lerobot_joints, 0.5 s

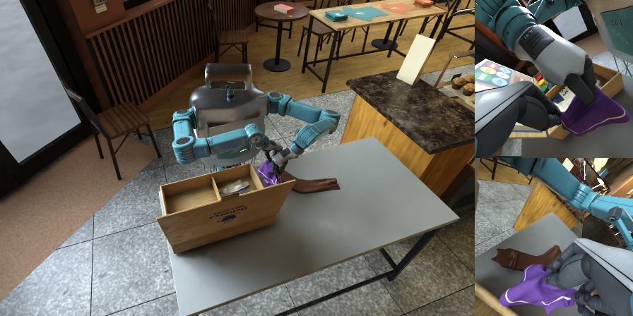R joints 117 12 -85 100 105 -58 -1, 409 105 222, 0 0 -100, -1 100 0, 0, tips 15 38 125, 20 51 126, 5 51 126. L joints 103 42 -70 101 112 -77 -30, 487 106 222, 0 0 -100, 0 100 0, 0, tips 11 -42 124, 21 -48 125, 4 -49 125. Torso joints 198. Base. Camera 1252 -325 1162, -68 21 -70, 31 95 -2
{"right_j1.pos": 116.7, "right_j2.pos": 12.1, "right_j3.pos": -85.3, "right_j4.pos": 100.4, "right_j5.pos": 104.8, "right_j6.pos": -58.0, "right_j7.pos": -1.0, "right_grip.pos": 0, "right_thumb_x.pos": 14.8, "right_thumb_y.pos": 37.8, "right_thumb_z.pos": 125.1, "right_index_x.pos": 19.9, "right_index_y.pos": 51.4, "right_index_z.pos": 125.9, "right_middle_x.pos": 5.2, "right_middle_y.pos": 50.7, "right_middle_z.pos": 125.7, "left_j1.pos": 103.2, "left_j2.pos": 41.8, "left_j3.pos": -70.3, "left_j4.pos": 100.6, "left_j5.pos": 112.2, "left_j6.pos": -77.0, "left_j7.pos": -29.6, "left_grip.pos": 0, "left_thumb_x.pos": 11.0, "left_thumb_y.pos": -42.0, "left_thumb_z.pos": 123.9, "left_index_x.pos": 20.6, "left_index_y.pos": -47.7, "left_index_z.pos": 124.8, "left_middle_x.pos": 4.2, "left_middle_y.pos": -49.1, "left_middle_z.pos": 124.6, "t1.pos": 197.5, "forward.pos": 0.0, "left.pos": 0.0, "turn_left.pos": 0.0}

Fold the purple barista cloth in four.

{"right_j1.pos": 112.3, "right_j2.pos": 10.6, "right_j3.pos": -88.7, "right_j4.pos": 100.6, "right_j5.pos": 99.6, "right_j6.pos": -54.3, "right_j7.pos": -0.7, "right_grip.pos": 0, "right_thumb_x.pos": 17.7, "right_thumb_y.pos": 64.7, "right_thumb_z.pos": 114.0, "right_index_x.pos": 19.4, "right_index_y.pos": 33.0, "right_index_z.pos": 117.6, "right_middle_x.pos": 5.1, "right_middle_y.pos": 41.8, "right_middle_z.pos": 120.9, "left_j1.pos": 97.6, "left_j2.pos": 44.7, "left_j3.pos": -71.4, "left_j4.pos": 103.1, "left_j5.pos": 108.6, "left_j6.pos": -73.3, "left_j7.pos": -31.8, "left_grip.pos": 0, "left_thumb_x.pos": 17.8, "left_thumb_y.pos": -65.6, "left_thumb_z.pos": 113.6, "left_index_x.pos": 19.2, "left_index_y.pos": -32.6, "left_index_z.pos": 117.7, "left_middle_x.pos": 4.9, "left_middle_y.pos": -42.3, "left_middle_z.pos": 121.0, "t1.pos": 197.5, "forward.pos": 0.1, "left.pos": 0.1, "turn_left.pos": 0.0}
